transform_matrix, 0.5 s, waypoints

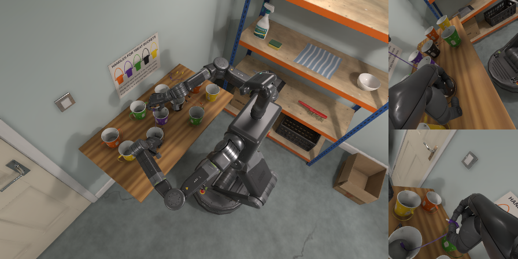R 510 223 1094, 23 19 -96, 72 63 30, 0, tips 18 36 106, 19 54 108, 6 45 62, -10 43 56, -22 42 51. L 370 360 963, -5 -1 -100, -17 99 0, 12, tips 17 -28 106, 17 -66 108, 7 -43 74, -10 -40 66, -21 -39 60. Base. Camera -79 730 2143, 26 -45 -85, -80 -60 7
right matrix: -0.656 0.720 0.226 0.510 0.754 0.628 0.192 0.223 -0.004 0.296 -0.955 1.094; gripper: 0.000; thumb: 0.018 0.036 0.106; index: 0.019 0.054 0.108; middle: 0.006 0.045 0.062; ring: -0.010 0.043 0.056; little: -0.022 0.042 0.051
left matrix: -0.984 -0.171 -0.053 0.370 -0.171 0.985 -0.010 0.360 0.054 -0.001 -0.999 0.963; gripper: 0.012; thumb: 0.017 -0.028 0.106; index: 0.017 -0.066 0.108; middle: 0.007 -0.043 0.074; ring: -0.010 -0.040 0.066; little: -0.021 -0.039 0.060
base: 0.000 0.000 0.000

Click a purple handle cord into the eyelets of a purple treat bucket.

right matrix: -0.645 0.726 0.237 0.480 0.764 0.614 0.197 0.253 -0.002 0.309 -0.951 1.187; thumb: 0.019 0.048 0.101; index: 0.022 0.039 0.096
left matrix: -0.984 -0.171 -0.054 0.370 -0.171 0.985 -0.010 0.360 0.055 0.000 -0.998 0.963; index: 0.017 -0.067 0.108; middle: 0.007 -0.044 0.074
